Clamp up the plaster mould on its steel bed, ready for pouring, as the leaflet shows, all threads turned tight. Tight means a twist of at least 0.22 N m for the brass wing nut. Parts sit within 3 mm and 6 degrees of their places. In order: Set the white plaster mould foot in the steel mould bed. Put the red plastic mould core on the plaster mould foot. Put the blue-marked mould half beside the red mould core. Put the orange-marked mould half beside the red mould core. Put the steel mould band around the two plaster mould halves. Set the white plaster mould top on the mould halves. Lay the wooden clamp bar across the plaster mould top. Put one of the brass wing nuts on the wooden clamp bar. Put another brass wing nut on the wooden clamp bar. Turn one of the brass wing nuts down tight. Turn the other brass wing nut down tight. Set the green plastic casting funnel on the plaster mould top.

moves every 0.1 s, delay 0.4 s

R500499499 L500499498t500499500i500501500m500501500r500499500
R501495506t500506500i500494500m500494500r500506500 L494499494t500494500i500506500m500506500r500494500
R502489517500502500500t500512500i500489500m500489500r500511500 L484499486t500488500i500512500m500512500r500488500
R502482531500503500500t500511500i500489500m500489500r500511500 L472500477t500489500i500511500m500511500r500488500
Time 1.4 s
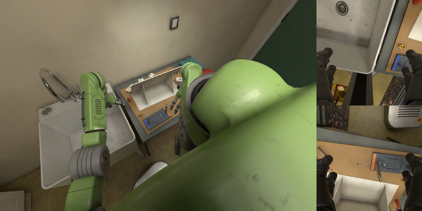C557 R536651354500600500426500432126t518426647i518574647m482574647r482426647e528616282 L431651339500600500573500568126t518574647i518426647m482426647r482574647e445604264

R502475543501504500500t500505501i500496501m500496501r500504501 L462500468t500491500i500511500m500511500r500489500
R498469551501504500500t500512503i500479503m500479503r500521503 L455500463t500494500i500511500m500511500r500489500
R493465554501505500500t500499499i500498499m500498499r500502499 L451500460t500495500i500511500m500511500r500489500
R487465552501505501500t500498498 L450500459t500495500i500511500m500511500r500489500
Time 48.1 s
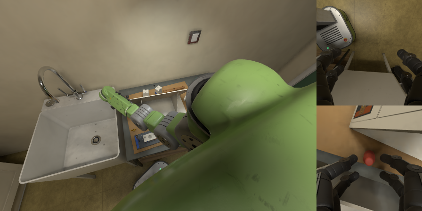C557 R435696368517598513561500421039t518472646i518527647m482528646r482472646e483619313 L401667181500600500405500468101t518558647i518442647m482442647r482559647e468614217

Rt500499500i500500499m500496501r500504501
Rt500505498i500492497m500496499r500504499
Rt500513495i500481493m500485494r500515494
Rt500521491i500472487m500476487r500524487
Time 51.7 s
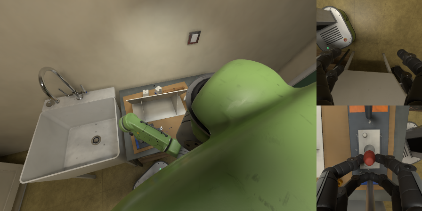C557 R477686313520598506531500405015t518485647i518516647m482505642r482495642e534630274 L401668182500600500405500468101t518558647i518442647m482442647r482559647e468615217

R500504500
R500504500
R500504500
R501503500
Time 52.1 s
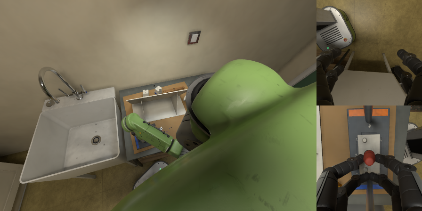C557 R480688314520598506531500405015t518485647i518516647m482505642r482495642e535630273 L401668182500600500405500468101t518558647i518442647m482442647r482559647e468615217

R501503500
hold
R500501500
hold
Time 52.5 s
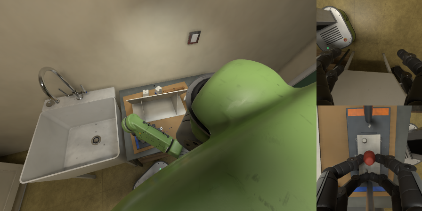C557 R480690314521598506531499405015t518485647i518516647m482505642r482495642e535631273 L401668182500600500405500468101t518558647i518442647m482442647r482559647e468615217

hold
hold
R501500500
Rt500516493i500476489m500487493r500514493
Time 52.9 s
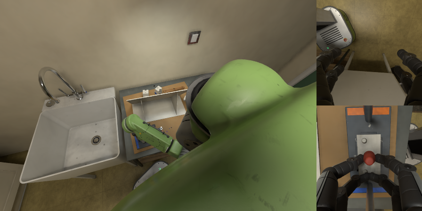C557 R480691314521598506531499405015t518485647i518516647m482505642r482495642e535631273 L401668182500600500405500468101t518558647i518442647m482442647r482559647e468615217

Rt500506498i500491497m500495498r500505498
R500500500501500499500t500499500i500501500m500501500r500499500
R500500500500500500500t500499500i500501500m500501500r500499500
Rt500498500i500501500m500501500r500498500
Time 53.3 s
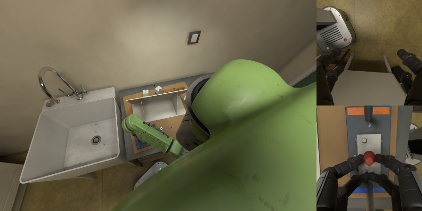C557 R480691314521598506531499405015t518485647i518516647m482505642r482495642e535631273 L401668182500600500405500468101t518558647i518442647m482442647r482559647e468615217

Rt500498500i500502500m500502500r500498500
Rt500495500i500505500m500507501r500493501
Rt500490499i500510499m500516502r500485502
Rt500486500i500514500m500522503r500479503
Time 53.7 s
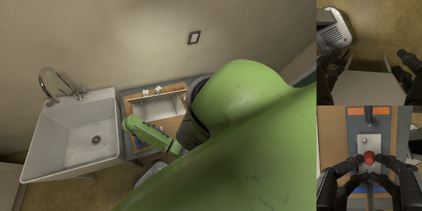C557 R480691314521598506531499405020t518483647i518519647m482507643r482493643e535631274 L401668182500600500405500468101t518558647i518442647m482442647r482559647e468615217

Rt500483500i500517500m500524503r500473503
Ri500512500m500518502r500481502
hold
R501499500r500497500
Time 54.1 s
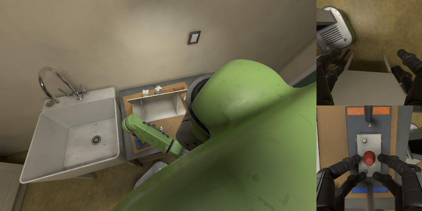C557 R480691314521598506531499405034t518475647i518525647m482517644r482483644e535631273 L401668182500600500405500468101t518558647i518442647m482442647r482559647e468615217

R501494500
R500486500
R500475499
R499464500
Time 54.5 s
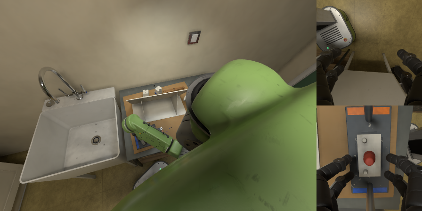C557 R480691314521598506531499405062t518461647i518539647m482538647r482461647e535631273 L401668182500600500405500468101t518558647i518442647m482442647r482559647e468615217

R493452502500501501500
R485445505500502502500
R473446510501504503500
R463452515501506504500
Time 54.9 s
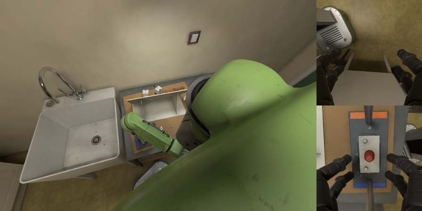C557 R480683314520598506531500405062t518461647i518539647m482538647r482461647e535629273 L401668182500600500405500468101t518558647i518442647m482442647r482559647e468615217

R454461520501507505500
R448468525501509506500
R448475532501511507500
R450479538501513507500
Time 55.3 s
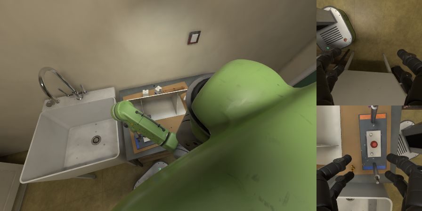C557 R474664316517598506528501404063t518461647i518539647m482538647r482461647e529619277 L401668182500600500405500468101t518558647i518442647m482442647r482559647e468615217

R457483546501515507500
R466486553500517506500
R481490559500518506500
R495493563500518505500
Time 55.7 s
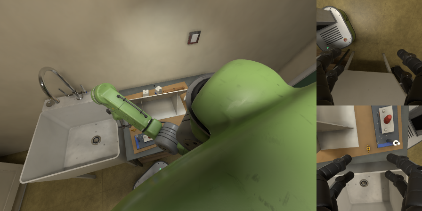C557 R451649328510599505513504401063t518461647i518539647m482538647r482461647e511612287 L401668182500600500405500468101t518558647i518442647m482442647r482559647e468615217

R511498564500518504500
R524502562500518503500
R534505558500516503500
R541508554500515502500
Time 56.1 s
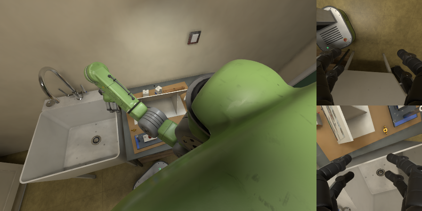C557 R439644350504600503489503401063t518461647i518539647m482538647r482461647e495609302 L401668182500600500405500468101t518558647i518442647m482442647r482559647e469615217

R545510550500513501500
R548512546501512501500
R550513543501511501500
R551514541501511500500
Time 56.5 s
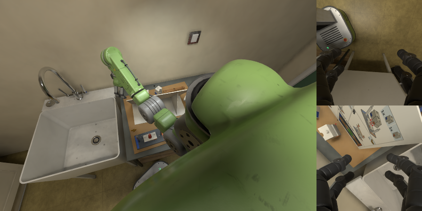C557 R448645375501600501465501406063t518461647i518539647m482538647r482461647e493609317 L401668181500600500405500468101t518558647i518442647m482442647r482559647e468615217

R552515539500510500500
R552519536500510500500
R551524534501509500500
R548529531501508500500
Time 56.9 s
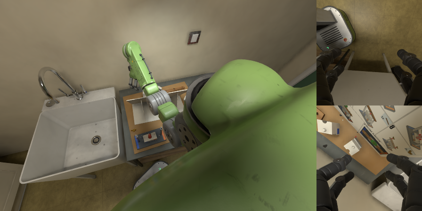C557 R468650394500600500450500414063t518461647i518539647m482538647r482461647e500611327 L401668181500600500405500468101t518558647i518442647m482442647r482559647e468615217

R539535525501507500500
R529539518501505500500
R516537509
R506529502
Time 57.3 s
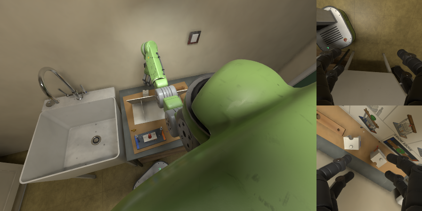C557 R489659410500600499438499421063t518461647i518539647m482538647r482461647e509611336 L401668181500600500405500468101t518558647i518442647m482442647r482559647e468615217

R501517499
hold
R499499499501501500500
R500499498
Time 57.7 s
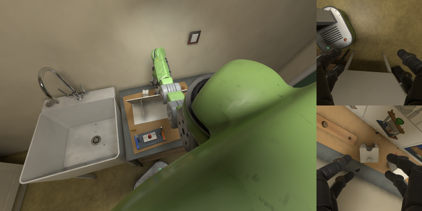C557 R499674417500600499434499425063t518461647i518539647m482538647r482461647e514611341 L401667181500600500405500468101t518558647i518442647m482442647r482559647e468615217

hold
R500501498
R500510498
R499521497501500499500
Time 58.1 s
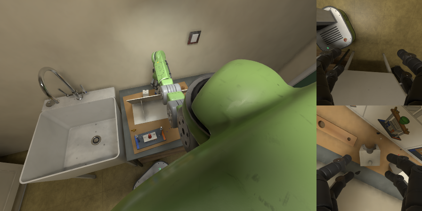C557 R499677417500600500433500425063t518461647i518539647m482538647r482461647e515612341 L401668181500600500405500468101t518558647i518442647m482442647r482559647e468615217

R500525497
R500523498
R500514499
hold
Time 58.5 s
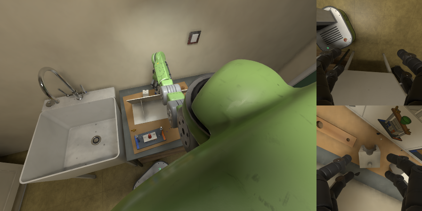C557 R499680416500600500433500425063t518461647i518539647m482538647r482461647e515613341 L401668181500600500405500468101t518558647i518442647m482442647r482559647e468615217

hold
hold
hold
hold
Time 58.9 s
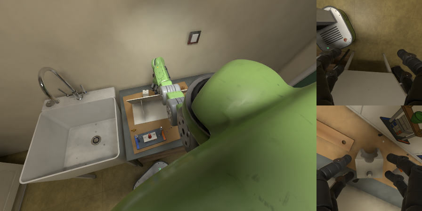C557 R499688416501600500433501425063t518461647i518539647m482538647r482461647e514613341 L401668181500600500405500468101t518558647i518442647m482442647r482559647e468615217

R500499498
R499499498
hold
hold
hold
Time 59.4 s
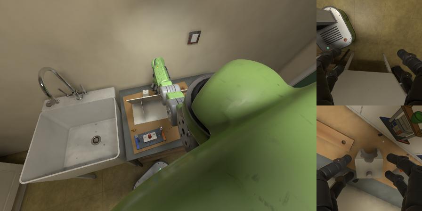C557 R499688416501600501433501425063t518461647i518539647m482538647r482461647e514614341 L401668181500600500405500468101t518558647i518442647m482442647r482559647e468615217

Rt500506500i500494500m500494500r500506500
Rt500511500i500489500m500489500r500511500
Rt500512500i500488500m500488500r500512500
Rt500503499i500495499m500495499r500505499
Rt500510497i500485496m500484495r500516495
Rt500519493i500472490m500472489r500528489
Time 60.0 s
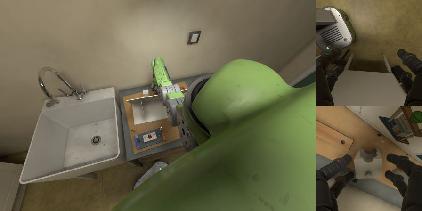C557 R499688416501600501433501425062t518461647i518539647m482538647r482462647e514614341 L401668181500600500405500468101t518558647i518442647m482442647r482559647e468615217

Rt500524492i500467488m500467487r500534487
Ri500468488r500533487
R500491498t500522493
R500478498
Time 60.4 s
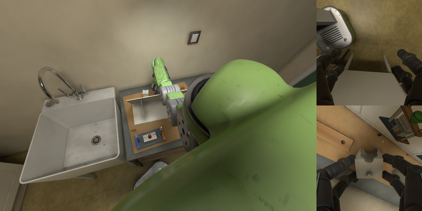C557 R499689416501600500433501425044t518470646i518530646m482530647r482470647e514614341 L401668181500600500405500468101t518558647i518442647m482442647r482559647e468615217

R496463496500499501500
R491451491500498501500
R483446485500496500500
R474446478501495500500
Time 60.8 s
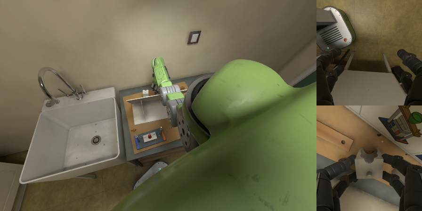C557 R499687416501600500433501425042t518471646i518529646m482529646r482471646e514614340 L401668181500600500405500468101t518558647i518442647m482442647r482559647e468615217

R465450472501493501500
R459456467501492502500
R456462464500491502500
R455467461500491502500
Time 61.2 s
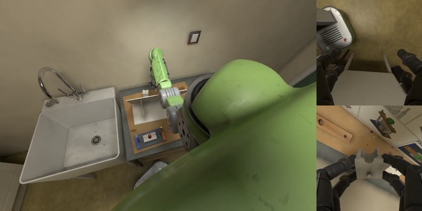C557 R494667412500600501436501423042t518471646i518529646m482529646r482471646e513615337 L401667181500600500405500468101t518558647i518442647m482442647r482559647e468615217

R455470459501490502500
R454472457502489502500
R455474455502489502500
R456476454502488503500
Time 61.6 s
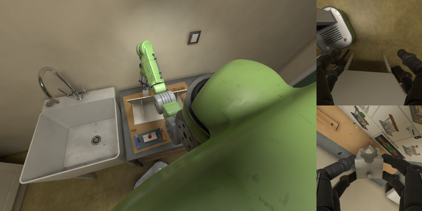C557 R477650399497600504445501416042t518471646i518529646m482529646r482471646e507614330 L401668181500600500405500468101t518558647i518442647m482442647r482559647e468615217

R459478451502487503500
R463480447503486502500
R470484444503486502500
R479489440503484502500
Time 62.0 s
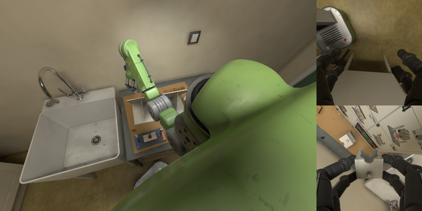C557 R459639382493600507458503409042t518471646i518529646m482529646r482471646e501611321 L401668181500600500405500468101t518558647i518442647m482442647r482559647e468615217

R492495439503483501500
R507502439503482499500
R521510443502483498500
R533517447500483496500
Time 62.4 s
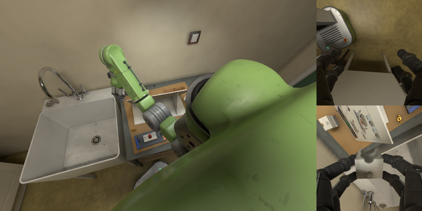C557 R445632360488599510476507403042t518471646i518529646m482529646r482471646e499609308 L401668181500600500405500468101t518558647i518442647m482442647r482559647e468615217

R542521453498484495500e547501463 Le500501500
R547524458497485493500
R548528464496487493500
R547534468496488492500
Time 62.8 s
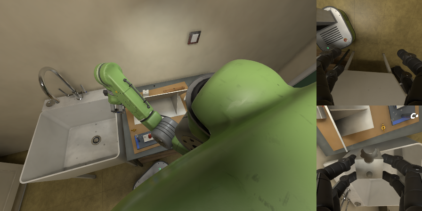C557 R448634336487598512501512401042t518471646i518529646m482529646r482471646e508612292 L401668182500600500405500468101t518558647i518442647m482442647r482559647e468615217

R541540474496490493500
R532545481496492494500
R521543488497495496500
R510536494
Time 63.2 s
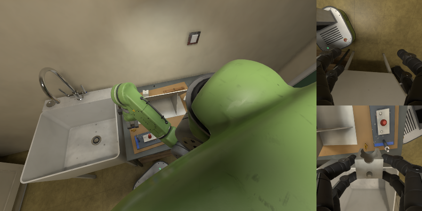C557 R467645320493600506521507403042t518471646i518529646m482529646r482471646e527614278 L401669182500600500405500468101t518558647i518442647m482442647r482559647e468616217

R503524498
R501511500
hold
hold
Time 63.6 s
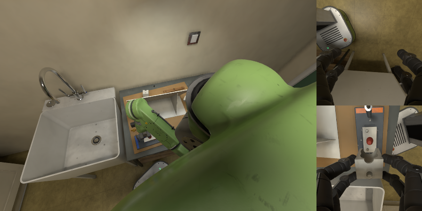C557 R479663313500600502531502405042t518471646i518529646m482529646r482471646e538621270 L401668182500600500405500468101t518558647i518442647m482442647r482559647e468616217

hold
hold
hold
R501500501
hold
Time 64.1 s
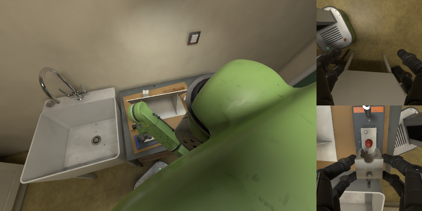C557 R479667313500600502531501405042t518471646i518529646m482529646r482471646e540625269 L401669182500600500405500468101t518558647i518442647m482442647r482559647e468616217

R500500500
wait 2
R501506501
R501513501499500500500
R500517501
R500516501
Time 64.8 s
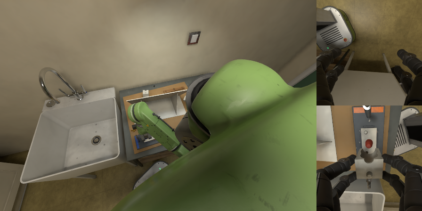C557 R479667313500600502531501405042t518471646i518529646m482529646r482471646e540625269 L401668182500600500405500468101t518558647i518442647m482442647r482559647e468616217

R500516500
R501515500
R502511500
R502506500
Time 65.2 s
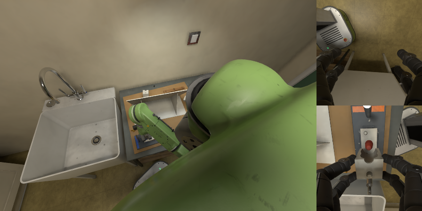C557 R479672313500600501531500405042t518471646i518529646m482529646r482471646e539627269 L401668182500600500405500468101t518558647i518442647m482442647r482559647e468616217

R502504500
R501504500
R501503500
R501502500
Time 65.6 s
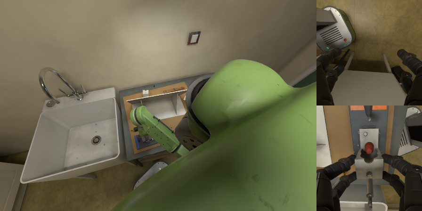C557 R480678313500600500531500405042t518471646i518529646m482529646r482471646e540629268 L401668182500600500405500468101t518558647i518442647m482442647r482559647e468616217

R501502500
R500502500
hold
hold
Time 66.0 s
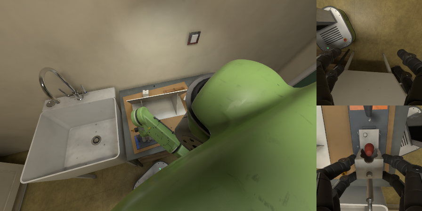C557 R480680314500600501531500405042t518471646i518529646m482529646r482471646e540630268 L401668182500600500405500468101t518558647i518442647m482442647r482559647e468616217

hold
Rt500511497i500483495m500483495r500517495
Rt500501500i500499500m500499500r500501500
Rt500499500i500501500m500501500r500499500
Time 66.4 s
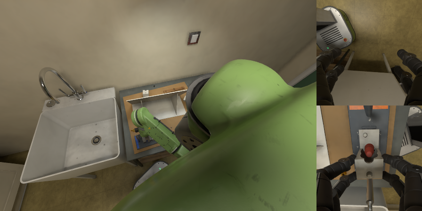C557 R480681314500600501531501405043t518470646i518530646m482530646r482470646e541630268 L401668182500600500405500468101t518558647i518442647m482442647r482559647e468616217

Rt500499500i500501500m500501500r500499500
Rt500498500i500501500m500501500r500499500
R501500500t500498500i500502500m500502500r500498500
Rt500492500i500508500m500508500r500492500
Rt500493500i500507500
hold
Rm500502500r500498500
R500496499
R500490500
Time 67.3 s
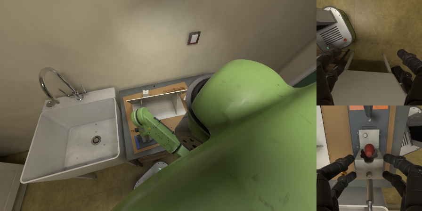C557 R480681314500600501531501405055t518464646i518535646m482535646r482465646e541630268 L401669182500600500405500468101t518558647i518442647m482442647r482559647e468616217

R500480500
R500469501500501500500
R498457505501502500500
R494446510502504501500
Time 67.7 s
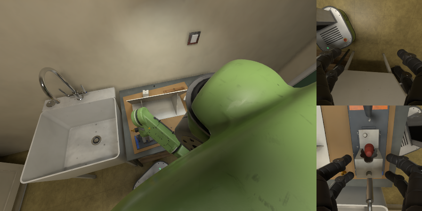C557 R480680314500600501531501405061t518461646i518538646m482539646r482461646e541630268 L401668182500600500405500468101t518558647i518442647m482442647r482559647e468616217

R490441518503508502500
R485443527504512504500
R481450537505516505500
R478457545506520506500
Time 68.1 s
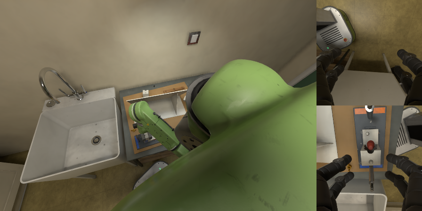C557 R479666315500600502529502404062t518461646i518539646m482539646r482461646e539626269 L401668182500600500405500468101t518558647i518442647m482442647r482559647e468616217

R476465552505523506500
R477472556503525506500
R479479560501527505500
R482485564498529504500
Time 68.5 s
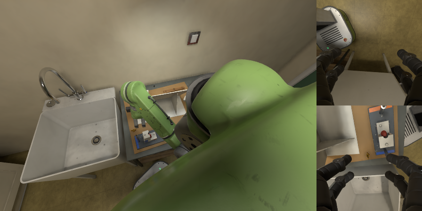C557 R472643328495599509510509401062t518461646i518539646m482539646r482461646e530615276 L401669182500600500405500468101t518558647i518442647m482442647r482559647e468616218

R487493566496532503500
R493502567494535501500e474483552 Le500501500
R501513566493537500500e481485551
R509524562494537500500e488490547
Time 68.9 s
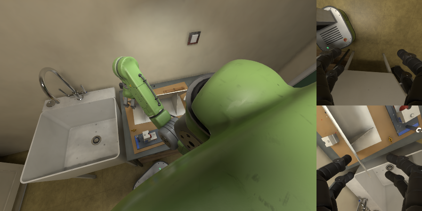C557 R463632351492599513473511404062t518461646i518539646m482539646r482461646e515610291 L401668182500600500405500468101t518558647i518442647m482442647r482559647e468616217

R515533557495537500500
R519539552497537500500
R520545546498534499500
R518552539499530499500
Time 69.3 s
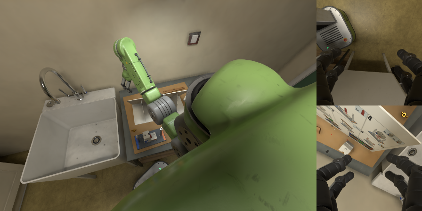C557 R461635378497600505430502429062t518461646i518539646m482539646r482461646e503602313 L401669181500600500405500468101t518558647i518442647m482442647r482559647e468617217

R514557529500523500500
R510558518501516500500
R506552509502509501500
R502541503502504501500
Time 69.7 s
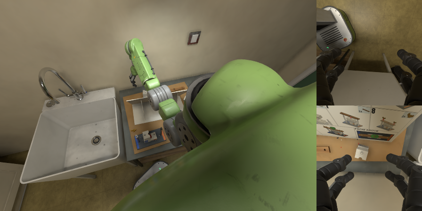C557 R469651399500600499404500471062t518461646i518539646m482539646r482461646e501604330 L401668181500600500405500468101t518558647i518442647m482442647r482559647e468617217

R500527499
hold
hold
R500500499
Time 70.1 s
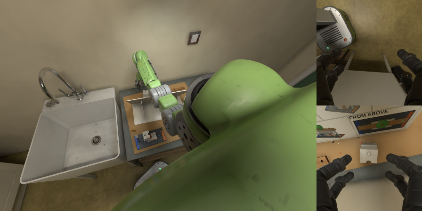C557 R473673406501600499400501491062t518461646i518539646m482539646r482461646e502610336 L401668181500600500405500468101t518558647i518442647m482442647r482559647e468617217

hold
R500500499
R501504498500501500500
R502513497500503500500
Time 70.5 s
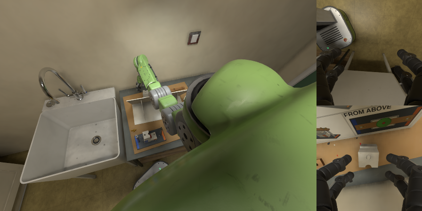C557 R472678407500600500400500492062t518461646i518539646m482539646r482461646e503612336 L401668181500600500405500468101t518558647i518442647m482442647r482559647e468617217

R502521497500504500500
R501525498
R500525499
R500526499501500501500
